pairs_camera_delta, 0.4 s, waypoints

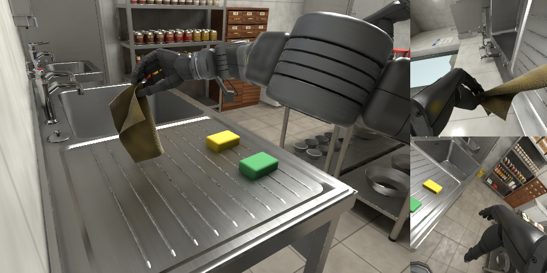R 403 -193 673, -2 90 44, -53 -38 76, 96, tips 15 -12 123, 21 106 124, 4 106 125, -13 107 122, -28 104 102. L -148 -107 617, -84 54 -11, 46 58 -67, 1, tips 15 -38 124, 21 -53 126, 4 -54 125, -13 -48 121, -27 -50 109. Camera 1281, 2 -90 -44

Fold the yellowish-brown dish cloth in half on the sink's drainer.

R: position x=+0 y=+0 z=-1 rotation rx=+0.1 ry=+0.0 rz=+0.1 | L: position x=+26 y=+80 z=-48 rotation rx=+3.8 ry=+7.1 rz=-9.1 grip=-1 thumb thumb_x=+0 thumb_y=-1 thumb_z=+0 index index_x=+0 index_y=+1 index_z=-1 middle middle_x=+0 middle_y=+0 middle_z=+0 ring ring_x=+0 ring_y=+0 ring_z=+0 little little_x=+0 little_y=+0 little_z=+0
